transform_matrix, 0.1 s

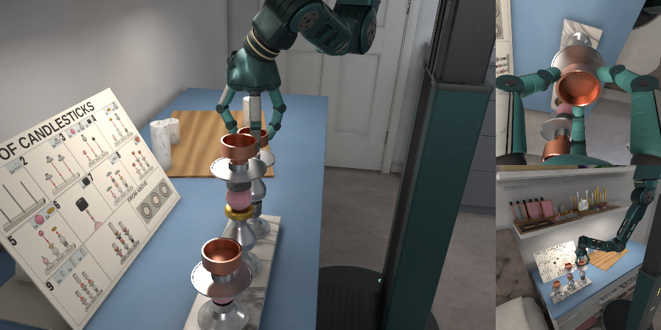R 274 350 990, 0 1 -100, -98 21 0, 53, tips 0 -35 152, 31 18 152, -30 17 152. Base. Camera 112 1040 1285, 21 -87 -45, -97 -24 1
matrix: -0.209 -0.978 -0.002 0.274 -0.978 0.209 0.008 0.350 -0.007 0.004 -1.000 0.990; gripper: 0.053; thumb: 0.000 -0.035 0.152; index: 0.031 0.018 0.152; middle: -0.030 0.017 0.152
base: 0.000 0.000 0.000

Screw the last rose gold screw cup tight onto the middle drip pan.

matrix: -0.235 -0.972 0.000 0.274 -0.972 0.235 0.000 0.350 0.000 0.000 -1.000 0.991; gripper: 0.058; thumb: 0.000 -0.039 0.152; index: 0.034 0.020 0.152; middle: -0.034 0.019 0.152
